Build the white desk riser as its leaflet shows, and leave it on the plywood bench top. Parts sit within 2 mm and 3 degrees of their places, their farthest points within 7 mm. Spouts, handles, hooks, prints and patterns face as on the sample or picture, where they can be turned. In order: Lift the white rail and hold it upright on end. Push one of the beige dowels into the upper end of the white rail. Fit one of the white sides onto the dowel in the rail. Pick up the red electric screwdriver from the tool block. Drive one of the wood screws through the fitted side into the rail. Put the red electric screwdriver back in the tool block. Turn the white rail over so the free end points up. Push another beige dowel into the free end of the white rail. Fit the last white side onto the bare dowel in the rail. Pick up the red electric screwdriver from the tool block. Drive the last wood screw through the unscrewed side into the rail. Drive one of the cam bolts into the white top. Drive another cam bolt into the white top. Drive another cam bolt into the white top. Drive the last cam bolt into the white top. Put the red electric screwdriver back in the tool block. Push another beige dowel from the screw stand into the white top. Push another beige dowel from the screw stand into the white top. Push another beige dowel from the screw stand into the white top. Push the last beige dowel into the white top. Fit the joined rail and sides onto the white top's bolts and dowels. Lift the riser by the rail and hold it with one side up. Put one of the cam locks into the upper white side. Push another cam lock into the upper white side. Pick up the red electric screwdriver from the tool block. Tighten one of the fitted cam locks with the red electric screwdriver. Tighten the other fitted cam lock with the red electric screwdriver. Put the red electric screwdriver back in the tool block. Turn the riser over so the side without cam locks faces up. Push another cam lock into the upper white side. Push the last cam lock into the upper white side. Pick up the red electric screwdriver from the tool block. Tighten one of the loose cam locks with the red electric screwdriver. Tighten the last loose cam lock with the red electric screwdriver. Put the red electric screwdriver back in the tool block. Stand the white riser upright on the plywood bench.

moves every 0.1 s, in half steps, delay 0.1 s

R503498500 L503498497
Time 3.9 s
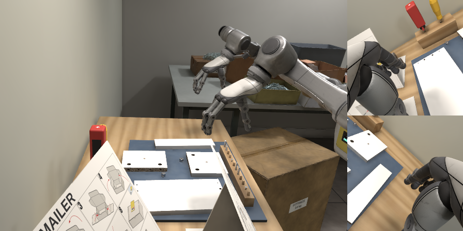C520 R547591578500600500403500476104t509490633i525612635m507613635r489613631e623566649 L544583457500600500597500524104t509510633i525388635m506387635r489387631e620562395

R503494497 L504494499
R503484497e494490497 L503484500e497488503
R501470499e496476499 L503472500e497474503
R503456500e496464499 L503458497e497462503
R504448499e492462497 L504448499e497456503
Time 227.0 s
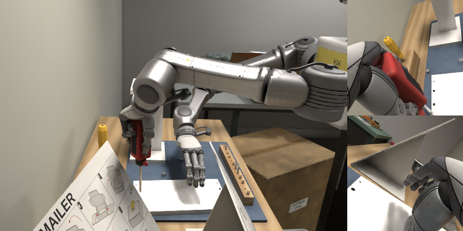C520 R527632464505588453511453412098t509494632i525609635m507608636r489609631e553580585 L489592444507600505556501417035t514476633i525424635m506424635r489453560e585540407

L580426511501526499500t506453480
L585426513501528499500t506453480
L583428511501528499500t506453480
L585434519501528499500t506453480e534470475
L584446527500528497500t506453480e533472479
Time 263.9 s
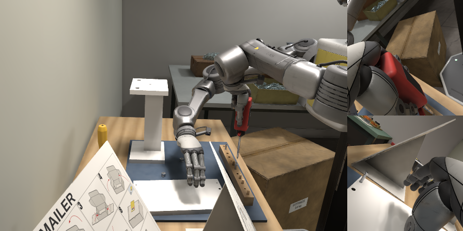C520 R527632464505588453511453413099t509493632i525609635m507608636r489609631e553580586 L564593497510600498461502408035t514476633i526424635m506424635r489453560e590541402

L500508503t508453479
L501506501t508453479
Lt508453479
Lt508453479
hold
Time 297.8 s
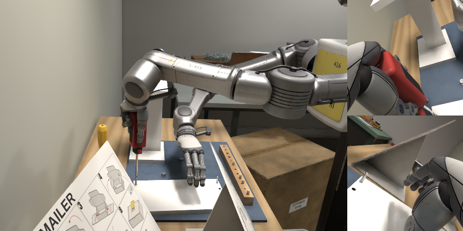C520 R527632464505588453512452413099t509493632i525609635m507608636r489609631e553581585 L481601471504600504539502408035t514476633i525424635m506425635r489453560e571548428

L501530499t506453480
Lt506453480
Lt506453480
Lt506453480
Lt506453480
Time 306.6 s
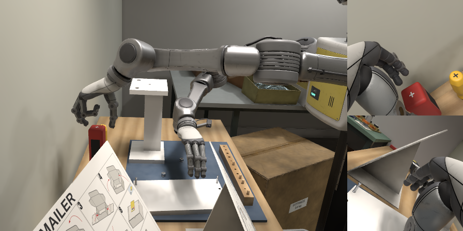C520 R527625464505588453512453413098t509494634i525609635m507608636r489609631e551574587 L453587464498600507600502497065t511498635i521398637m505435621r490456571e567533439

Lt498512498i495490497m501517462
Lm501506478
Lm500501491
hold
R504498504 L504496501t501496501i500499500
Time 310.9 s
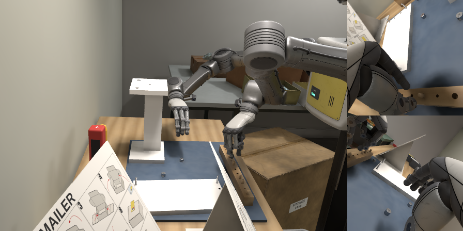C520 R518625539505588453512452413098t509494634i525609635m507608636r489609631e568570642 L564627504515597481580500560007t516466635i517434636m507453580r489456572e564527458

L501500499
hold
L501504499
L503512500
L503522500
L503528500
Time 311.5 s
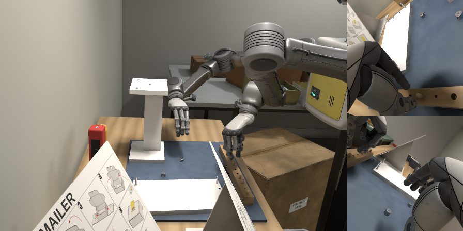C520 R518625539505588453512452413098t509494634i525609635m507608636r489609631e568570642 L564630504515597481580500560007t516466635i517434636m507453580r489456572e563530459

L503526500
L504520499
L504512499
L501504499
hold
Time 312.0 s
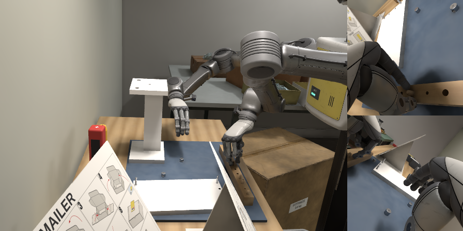C520 R518625539505588453512452413098t509494634i525609635m507608636r489609631e568570642 L564634504515597481580500560007t516466635i517434636m507453580r489456572e562534460

hold
Lt500497500i500502500
Lt501494500i500505500
Lt501494500i501505500
Lt501494500i501506500
Lt501495500i501506500
Lt500498499i500503499
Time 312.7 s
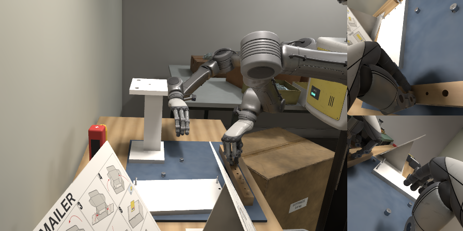C520 R518625539505588453512452413098t509494634i525609635m507608636r489609631e568570642 L564634504515597481580500560000t517460635i517438636m507453580r489456572e562534460

Lt501494497i501506497m500500498r500500498
Lt501492497i501507497m500500496r500500497
Lt501492498i501508498r500500497
Lt500492498i501508498m500500497r500500497
Lt500493498m500500497r500500497
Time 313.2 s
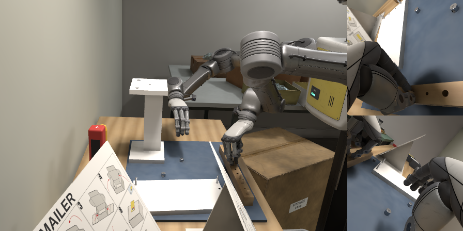C520 R518625539505588453512452413098t509494634i525609635m507608636r489609631e568570642 L564634504515597481580500560000t517459634i517440636m507453577r489456569e562534460

Lt500492498m500500497r500500497
hold
Lt500492498m500500497r500499497
L501494499
L501490499t500493497m500500497r500499498
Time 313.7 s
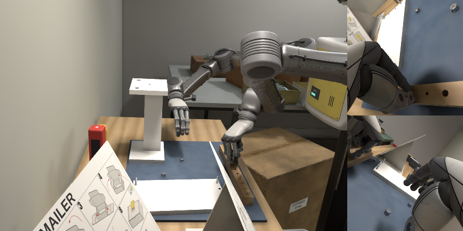C520 R518625539505588453512452413098t509494634i525609635m507608636r489609631e568570642 L564634504515597481580500560000t517459635i517440636m507452572r489456564e562534460

L501482499
L503476497
L501466496
L500460492
L495464474
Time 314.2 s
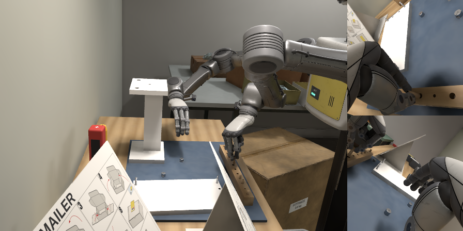C520 R518625539505588453512452413098t509494634i525609635m507608636r489609631e568570642 L563628504514597481580500560000t517460634i517440636m507452570r489455563e563530458

L487474452e514470448
L477490422e520478425
L471500403e527488410
L469508393t500492498m500499499r500499499e533496402
L469508393e537498406
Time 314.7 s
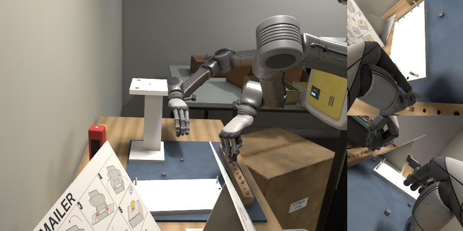C520 R518625539505588453512452413098t509494634i525609635m507608636r489609631e568570642 L557625484515597481580500560000t517460634i517440636m507452570r489455562e569523438

L469508396e540500412
L471510400e543502417
L476516418t500493498e534508437
L483522439
L491522467
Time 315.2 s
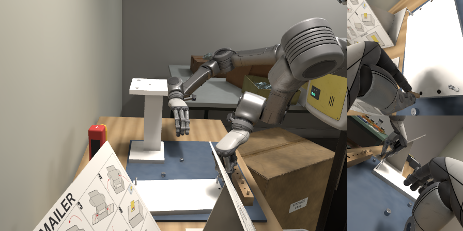C520 R518625539504588453512453413098t509494634i525609635m507608636r489609631e568570642 L550629461515597481580500560000t517460634i517440636m507451569r489454562e579523419

L497518489t500492498
L501510499t500492498
Lt500492498
Lt500493498
Lt500493498
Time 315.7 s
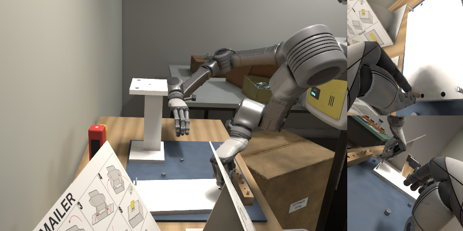C520 R518625539505588453512452413098t509494634i525609635m507608636r489609631e568570642 L549632460515597481580500560000t517460635i517440636m507451569r489454562e579526418

Lt500493498
L501502501t500493498
L501506501500500503500t500493498
L501508501499500504500t500493498
L503510500500500506500t500493498e499526496
L503508500t500493498e503528486
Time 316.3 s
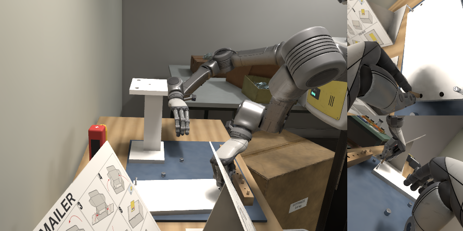C520 R518625539505588453512452413098t509494634i525609635m507608636r489609631e568570642 L549633460513597480580502560000t517460635i517440636m507451569r489454562e578528418

L503508497t500493498e505526485
Lt500493498e502516493
L501502499t500493498
Lt500493498
Lt500493498
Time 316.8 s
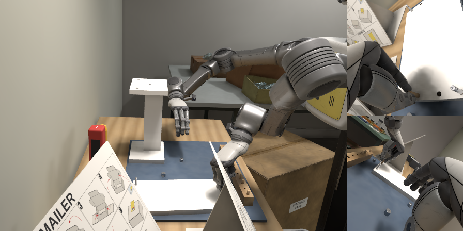C520 R518625539505588453512452413098t509494634i525609635m507608636r489609631e568570642 L549635460512597481580502560000t517460635i517440636m507451569r489454562e579532416

L503500500t500493498
Lt500493498
Lt500493498
Lt500493498
Lt500493498
Lt500493498
L501500501t500493498
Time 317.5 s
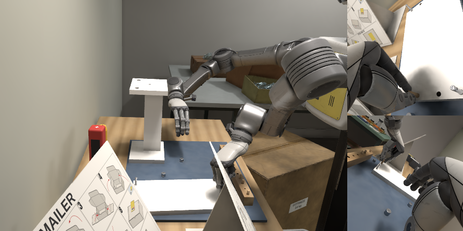C520 R518625539505588453512452413098t509494634i525609635m507608636r489609631e568570642 L549635460512597481580502560000t517459635i517440636m507451569r489454562e579532416

Lt500493498
Lt499494498i501507497
Lt499495498m500501501r500501501
Lt500497499i501503499m500500501r500500501
L503498500t500499500i500500501m500499500r500499500
Lt500500501i500499500m500500499r500499499
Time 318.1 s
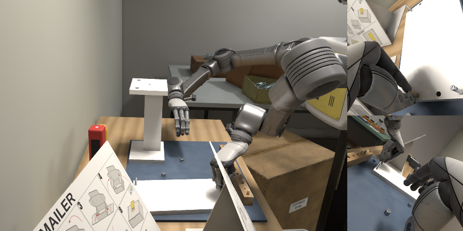C520 R518625539505588453512452413098t509494634i525609635m507608636r489609631e568570642 L549635460512597481580502560000t517460634i517439636m507452570r489454563e578532416

Lt500501500m500500499
Li500500499
Lt500501499i500499500
Lt499504500i499495500
Lt499505500i499494500m500500502r500502504
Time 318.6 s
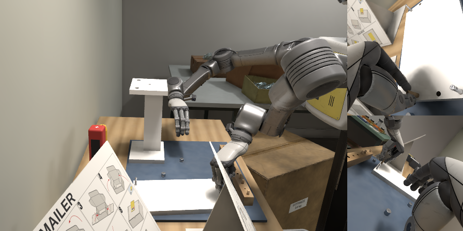C520 R518625539505588453512452413098t509494634i525609635m507608636r489609631e568570642 L549635460512597481580502560002t516462634i517437636m507451569r489454562e578532416

Lt499503500i499496500m500503505r500503507
Li500499500m500501505r500502507
Lr500501505
Lm500500502
Lm500500502r500500502
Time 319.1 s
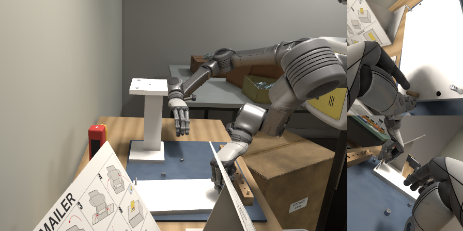C520 R518625539505588453512452413098t509494634i525609635m507608636r489609631e568570642 L549635460512597481580502560006t516465634i517433636m507453575r489457570e578532416

Lm500500502
Lm500500502
Lm500500502
Lm500500502
Lm499500502
Lm499500502
L503494500
L503486500m500500501
L504480501503500503500
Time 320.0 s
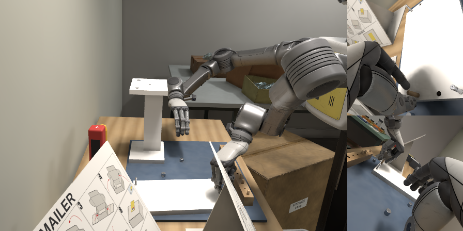C520 R518625539505588453512452413098t509494634i525609635m507608636r489609631e568570642 L549634460512597481580502560006t516465634i517433636m506453580r489456571e579531416

L510478504510500507500
L515482505518500510500
L518492505522502512500
L517500503520502512500
L513508502513500507500
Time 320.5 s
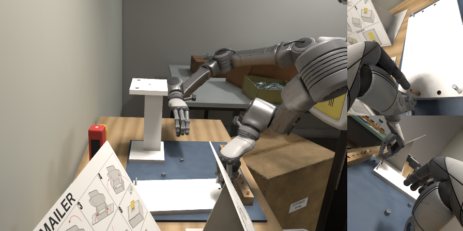C520 R518625539505588453512452413098t509494634i525609635m507608636r489609631e568570642 L552631462503600494580501560006t516465634i517433636m507453580r489456571e585532408

L506512500
L501516501503500500500
L501518501i500501500
L504520501
L504522501e499532499
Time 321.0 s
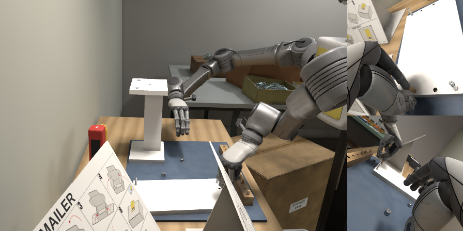C520 R518625539504588453512453413098t509494634i525609635m507608636r489609631e568570642 L552634462502600497580501560006t516465634i516433636m507453580r489456571e586535407

L503522500e503534492
L503520500e503530494
Li500501500
Li500501500
hold
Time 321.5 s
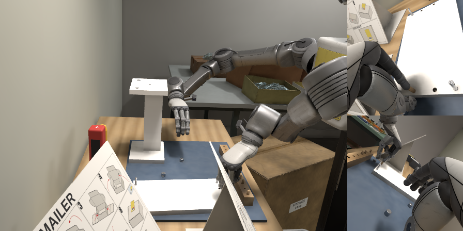C520 R518625539504588453512453413098t509494634i525609635m507608636r489609631e568570642 L552634462500600496580502560005t516465634i517434635m507453580r489456571e587539405

hold
L506512503
L506506503
L506490503
L507474504t500501500i500500501
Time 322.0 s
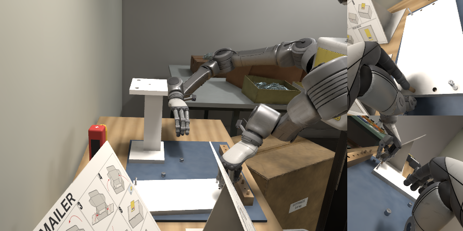C520 R518625539505588453512453413098t509494634i525609635m507608636r489609631e568570642 L552634463502600497580501560006t516465634i516433636m507453580r489456571e587538405

L511462514497494497500
L521462530493488493500i500499500
L532476550489482488500e445480567
L540488564486478486500e432492593
L543494570483476486500e430502603
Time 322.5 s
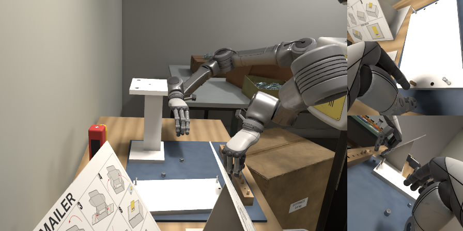C520 R518625539505588453512453413098t509494634i525609635m507608636r489609631e568570642 L558627471509599492572499569007t516466634i517433636m507453580r489456571e578534417

L544498566485476487500e440508602
L534498550489482488500
L522500532493488493500
L512500513496494496500
hold
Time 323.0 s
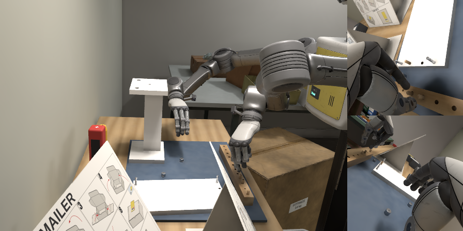C520 R518625539505588453512452413098t509494634i525609635m507608636r489609631e568570642 L565627482518597485562501578007t516466634i517433636m507453580r489456571e569535433

hold
hold
L501510499
L500520497501498499500
L500528497
L500530497
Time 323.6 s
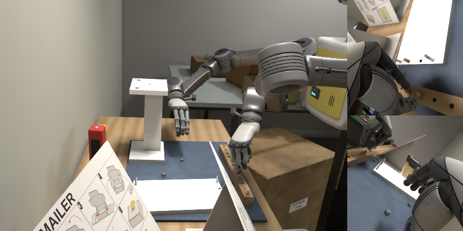C520 R518625539505588453512452413098t509494634i525609635m507608636r489609631e568570642 L565629482519597485562500579007t516466634i517433636m507453580r489456571e569537434

L503524497501500501500
L503514497
L501506499
hold
hold
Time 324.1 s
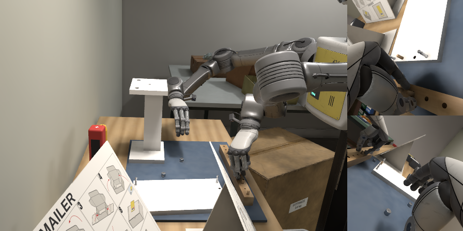C520 R518625539505588453512452413098t509494634i525609635m507608636r489609631e568570642 L565634482519597486561500579007t516466634i517433636m507453580r489456571e568541434

Lt500497500i500502500
Lt501494500i500506500
hold
Lt501495500i501506500
Lt501495500i501506500
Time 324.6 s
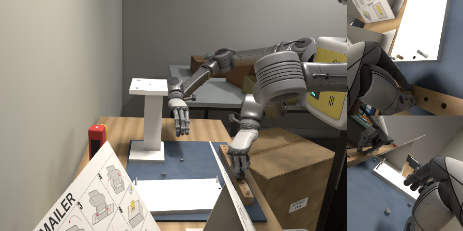C520 R518625539505588453512452413098t509494634i525609635m507608636r489609631e568570642 L565634482519597486561500579000t517461635i517438636m507453580r489456571e568541434

Lt500498499i500503499
Lt500494498i501507497m500500498r500500498
Lt501493497i502508496m500500496r500500497
Lt501491497i501505497r500500497
Lt501492497m500500497r500500497
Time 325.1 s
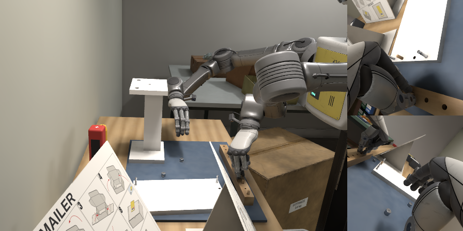C520 R518625539505588453512452413098t509494634i525609635m507608636r489609631e568570642 L565634482519597486561500579000t517460634i518441636m507453577r489456569e568541434

Lt501493498i501507497m500500497r500500497
Lt500494498m500500497r500500497
Lt500494498m500500497r500499497
Lt500494498m500500497r500499497
L501494499
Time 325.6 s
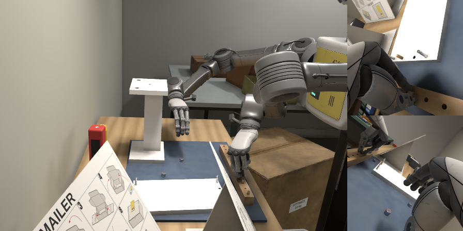C520 R518625539505588453512452413098t509494634i525609635m507608636r489609631e568570642 L565634482519597486561500579000t517460634i518440635m507453573r489456564e568541434

L501490499m500499497r500499498
L501482499
L501476499
L501466499
L499462496501500499500
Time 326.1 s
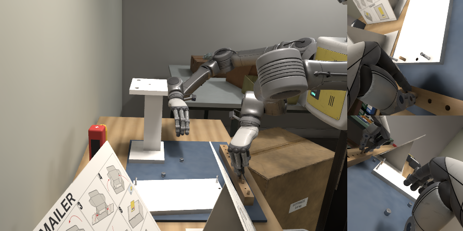C520 R518625539505588453512452413098t509494634i525609635m507608636r489609631e568570642 L565630482519597486561500579000t517460634i518440635m507452570r489455562e569538433

L482466487
L464480474500500500500
L441498459e516488471
L430512451e516496471
L439522456499500501500
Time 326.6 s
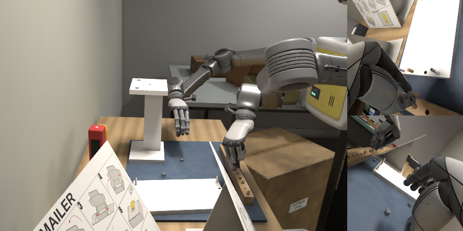C520 R518625539505588453512452413098t509494634i525609635m507608636r489609631e568570642 L558625477520597486561499579000t517460634i518440635m507452570r489455562e572533428

L457528469
L479526484
L493518493
L501508499
hold
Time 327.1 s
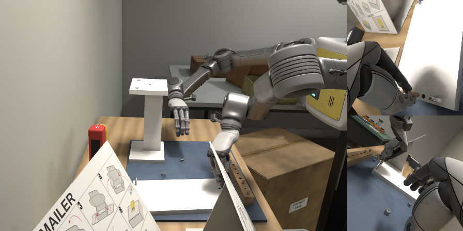C520 R518625539505588453512453413098t509494634i525609635m507608636r489609631e568570642 L547631471520597486561499579000t517460634i518440635m507452570r489455562e573536425

hold
hold
L501502501
L501506501501500499500
L500510503
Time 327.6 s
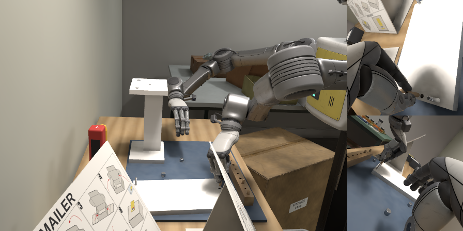C520 R518625539505588453512452413098t509494634i525609635m507608636r489609631e568570642 L547632471519597486561500579000t517460634i518440635m507452570r489455562e573537425

L500510503500500497500
L501508501
L503506500
hold
L501502499
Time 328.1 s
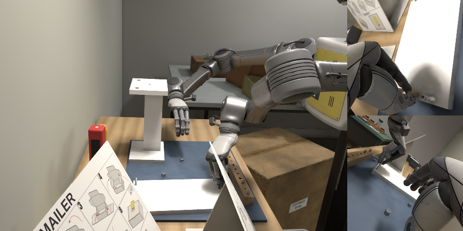C520 R518625539505588453512452413098t509494634i525609635m507608636r489609631e568570642 L547634471521597486561498579000t517460634i518440635m507452570r489455562e572539426

hold
hold
hold
L501498499
L501494499
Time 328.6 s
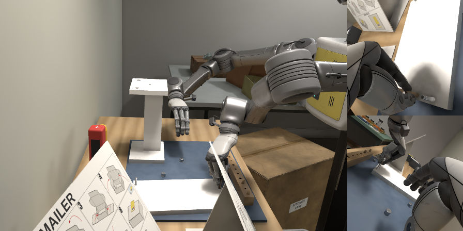C520 R518625539505588453512452413098t509494634i525609635m507608636r489609631e568570642 L547635471521597486561498579000t517460634i518440635m507452570r489455562e572539426

L503494497
hold
L503500497
L503504497
hold
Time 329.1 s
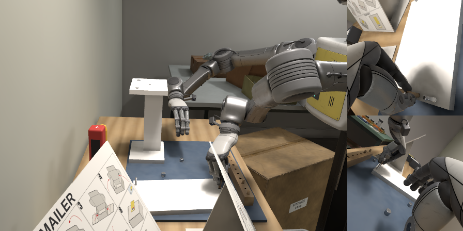C520 R518625539505588453512452413098t509494634i525609635m507608636r489609631e568570642 L547634471521597486561498579000t517460634i518440635m507452570r489455562e572539425

L503502500
hold
L501500499
hold
hold
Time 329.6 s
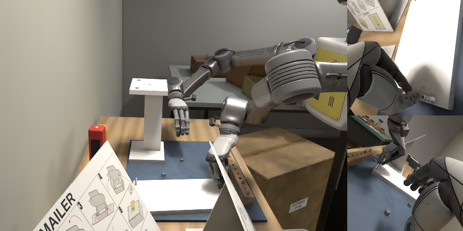C520 R518625539505588453512452413098t509494634i525609635m507608636r489609631e568570642 L547635471521597486561498579000t517460634i518440635m507452570r489455562e572539425

L503496500
L503494500
L501494499
hold
L501500499
L501504499
